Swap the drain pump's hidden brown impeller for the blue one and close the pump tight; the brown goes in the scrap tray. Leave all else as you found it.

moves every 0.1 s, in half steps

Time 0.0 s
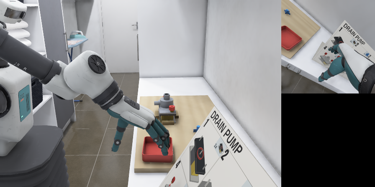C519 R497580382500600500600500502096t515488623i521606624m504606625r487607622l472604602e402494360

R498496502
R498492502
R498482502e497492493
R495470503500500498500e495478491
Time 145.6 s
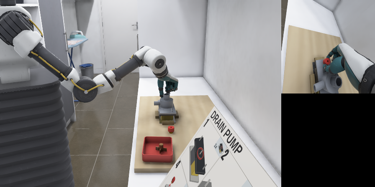C519 R526601526500600500561500579011t515528625i515566626m506544574r490540566l479539560e440578491

R498496501500506500500t500505500i500493500
R498496501500508500500t500505498i501492498
R498496501500510500500t502517494i503481493m500500498r500501498l500501498
R498498501499512498500t503528489i505472488m500500497r500500497l500500497
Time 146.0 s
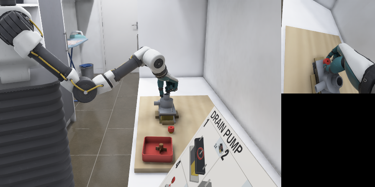C519 R526601526500600500566500575009t514530624i515563626m506544573r490540565l479539558e439578492

R498496501499524498500t505531487i506470486m500500497r500500497l501500497
R496496501500540500500i505470486m500500497r500500497l501500497
R496496501500556500500m500500497r500500497
R498496501498568501500m500500497r500500497l500500498
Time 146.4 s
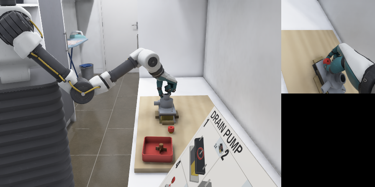C519 R526601526500600501585500552008t513531624i515563625m506544569r490540561l479539555e435581496

R497496499498572501500m500500497r500500497l500500498
R497496499497568499500
R497494499499546498500t508531488m500500497r500501498l500501498
hold
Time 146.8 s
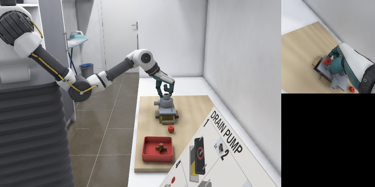C519 R526601527500600501599500516008t510530624i515563625m506544565r491540558l479540552e430581504

Rt511531487m500500497r499501498
hold
Rm500501499r499501499l500501499
hold
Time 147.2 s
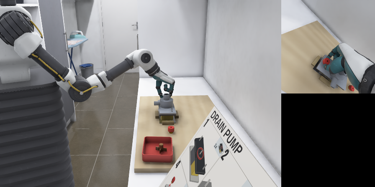C519 R526601526500600500599500515008t513530624i515563625m507545563r490541557l478541551e430581505

hold
R497496503498512501500r500502499
R496496501498524501500
R496496501500536500500
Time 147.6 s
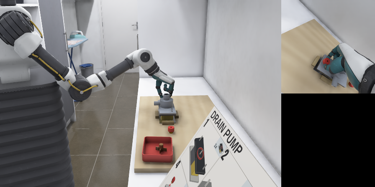C519 R526601526500600500600500505008t513530624i515563625m507545563r490543556l478541551e430581506

R496496501500540500500
R496494501500530500500
Rt511531487i505471487
hold
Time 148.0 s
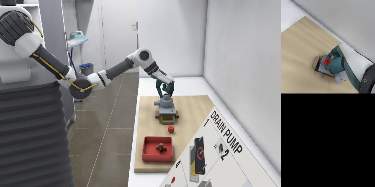C519 R526601526500600500599500488008t511531624i517562625m507545563r490543556l478541551e429580510

hold
Rt512531487
hold
Rt513531487i503471486
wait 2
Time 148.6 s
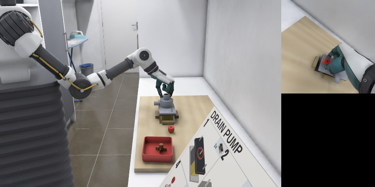C519 R526601526500600500599500489008t512531624i516562625m507545563r490543556l478541551e429580510

R496494501500510500500t514531487i505472488
R496494499500522500500
R496494501500532500500
R496494501498536501500
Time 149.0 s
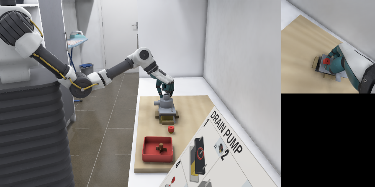C519 R526601526500600500597500477008t512531624i516562625m507545563r490543556l478541551e429579511

R496494501498526501500
hold
Rt515531487
hold
hold
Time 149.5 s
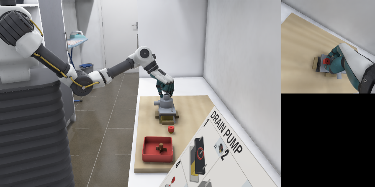C519 R526601526500600500594500466007t512531624i516562625m507545563r490543556l478541551e430578513

R496494501500500500500t509516495i502485495
R496494501500498500500t499500500i500499500
R496494501500498500500t500498500i500502500
R496490501t500496500i499504500
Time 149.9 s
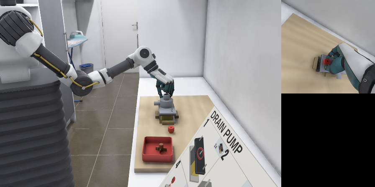C519 R526601526500600500595500468011t511529624i516565626m507545563r490543556l478541551e430578513

R496476499t502489500i500509500m500499503r500499502l500499502
R497456499500498500500t502488500i499513499m500499506r500497503l501497503
R498438492500482500500t502492500i499508499m500498507r500499505l501498505
R498428480500462500500t502497500m500500506r500499503
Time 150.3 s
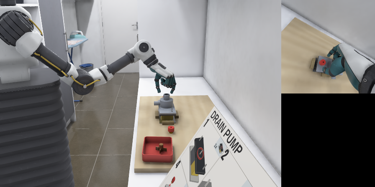C519 R526592525500600500597500475027t514518624i515577625m507543570r490541560l479539555e431576513

R498442446500446500500i500499500m500500505r500500502l500500502
R498466415500436500500r500500502l500500502
R498494394500436500500r500500502
R498514387500442500500r500500502
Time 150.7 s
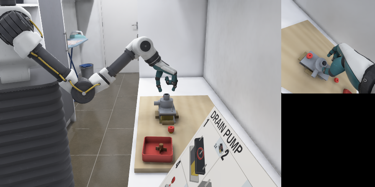C519 R526587508500600499598500517027t515517624i515576625m507544574r490541563l478539558e436580494

R498526385500446500500r500500502l501500502
R496530388502446499500r500500502
R496532392503446501500r500500502
R496536392501446502500l500500501
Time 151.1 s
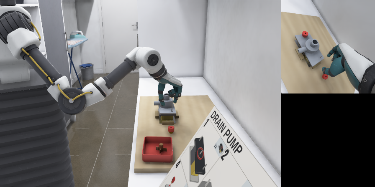C519 R526594485500600499585501553027t515517624i515576625m507544574r490541565l479539559e436579460

R499546402503446501500r500499501
R498558419502448499500
R498556448502458499500
R497546478502470499500
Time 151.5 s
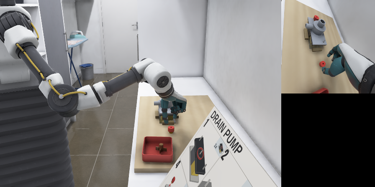C519 R526605471500600500563500578027t515517624i515576625m507544574r490540566l479539560e435571442

R499524496
R498508501500494500500
hold
hold
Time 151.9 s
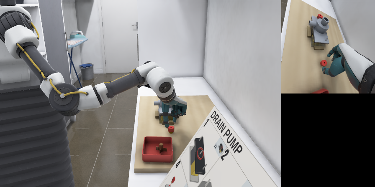C519 R527608471500600500559500581027t515517624i515576625m507544574r490540566l479539560e436571443

R496508501t500505500i500496500
R498518501
R498524501i500496500
R498518501t500504500i500496500
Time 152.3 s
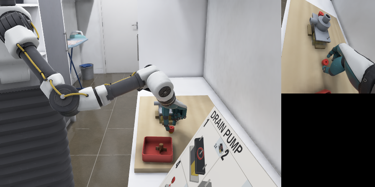C519 R527612470500600500559500581020t515522624i515571625m507544574r490540566l479539560e436572444

R496512501
R497508499t500504500i500496500
Rt500504500i500496500
R498498501
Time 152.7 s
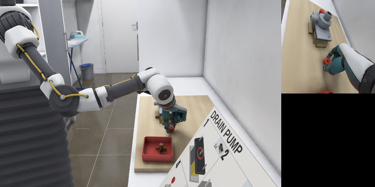C519 R527614470500600500559500581013t515527624i515567625m507544574r490540566l479539560e435572445

Rt500504500i500496500
Rt500504500i500496500
Rt500504500i500496500
Rt500503499i500497499l500500499
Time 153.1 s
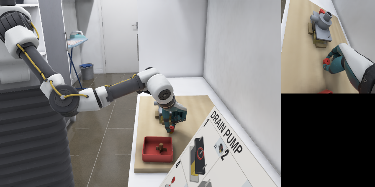C519 R527613470500600500559500581010t515529625i515565626m507544574r490540566l479539560e435572445

Rt501509497i501492497m500500498r500501498l500501498
Rt501514495i502486495m500500497r500500497l501500497
Rt501514496m500500497r500500497l501501497
Rt501514496i502486496m500500497r500500497
Rm500500497r500500497l501500498
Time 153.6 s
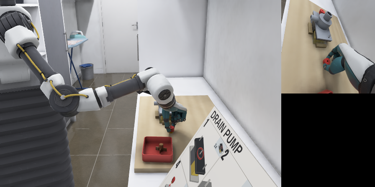C519 R527614470500600500559500581008t515530624i515563625m507544570r490540562l479540556e435572445

R497488503m500500497r500500497l500500498
R497472505m500500497r500500497l500500498
R499454517
R502442535m500500497r500501497l500501498
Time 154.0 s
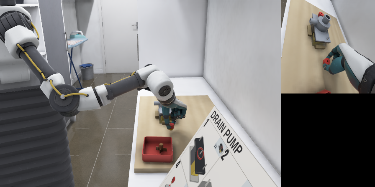C519 R527609471500600500559500581008t515530624i515563625m507544567r490540559l479540554e436572444

R503440556
R504446568
R504452574m500501498r500501499l500501499
R506458572
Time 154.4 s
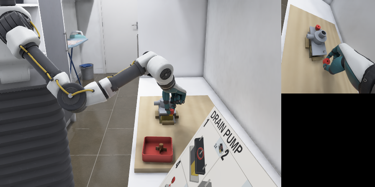C519 R528599484500600500559500581008t515530624i515563625m507544564r490541557l478541552e440573453

R505466561499500498500
R502474546r499501499
R500484527
hold
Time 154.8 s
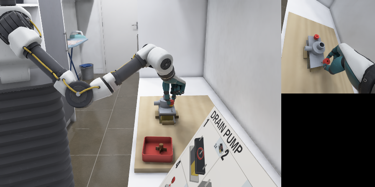C519 R529594493501600500559500581009t515530624i515563625m507545563r490542556l478542551e443573462

hold
hold
hold
R499498503
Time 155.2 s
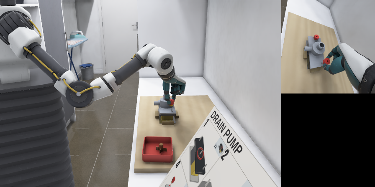C519 R529594494501600500559500581009t515530624i515563625m507545563r490542556l478542551e443573462

R503498503
R503498503502500499500
hold
R498500501
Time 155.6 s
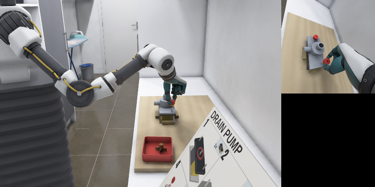C519 R530594494501600501559499581009t515530624i515563625m507545563r490542556l478542551e443573463

R498504501
R496508501
R497508503
R497508503
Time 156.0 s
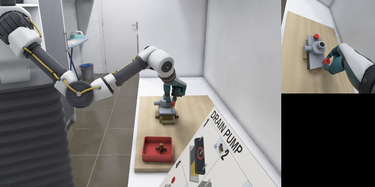C519 R530597494501600501559499581009t515530624i515563625m507545563r490542556l478542551e443574463

R498508501
R498508501
R496508501
R496508501
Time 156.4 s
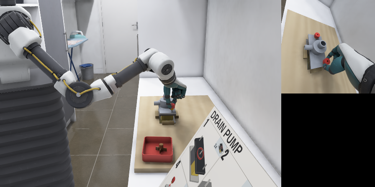C519 R530599494501600501559499581009t515530624i515563625m507545563r490542556l478542551e442574463

R496508501
R498506501
hold
hold
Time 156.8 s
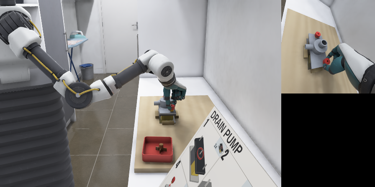C519 R530600494501600501559499581009t515530624i515563625m507545563r490542556l478542551e442575463

R498496501
hold
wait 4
R498498501499524498500
R497498499499552498500
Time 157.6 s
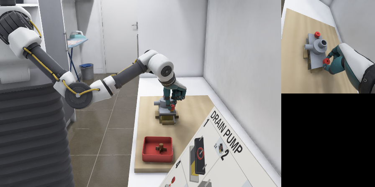C519 R530600494501600501563499577009t515530624i515563625m507545563r490542556l478542551e441575463

R497498499500578500500
R500498500500592500500
R500498500500600500500
R498498501499604498500t499514496r500501500
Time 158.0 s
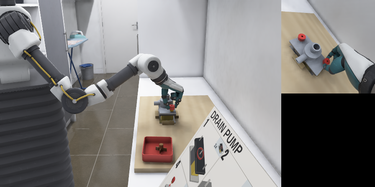C519 R530600494501600501596499528009t516530624i515563625m507545563r490542556l478542551e434583472

R498498501497604499500
R498498501498598501500
R500496500498564501500
R499496498497526499500
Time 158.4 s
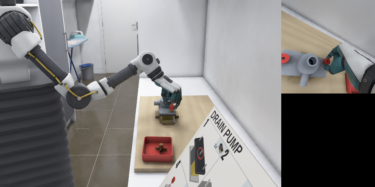C519 R530600494501600500594499466009t514530624i515563625m507545563r490543556l478542551e434583488

hold
hold
R498496501500500500500
hold
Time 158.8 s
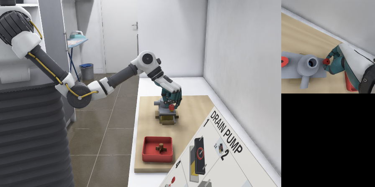C519 R530600494502600500593498463009t514529624i515562625m507545563r490543556l478542551e434583489

hold
hold
R498496501500500500500
Rt502515496i502488496
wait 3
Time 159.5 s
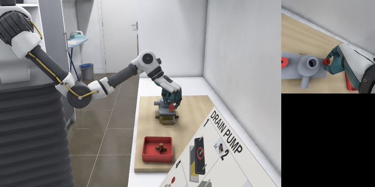C519 R530600494502600500593498463009t514529624i516562625m507545563r490543556l478542551e434583489

R497496499501500502500t501507498i501494498
R497498499499494504500t500499500i500501500
R499498498499460503500t500497500i500502500
R497498499500426500500i500503500
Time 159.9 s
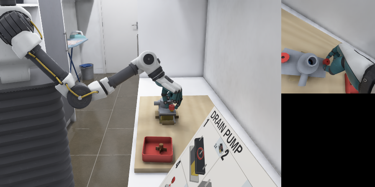C519 R530601494500600499598500478013t515526624i516564625m507545563r490543556l478542551e434583487

R495496491500438500500
R496494489500470500500t500499500
R509496501m500499502r500499502l500499501
R518496517i499501500m500499506r500497503
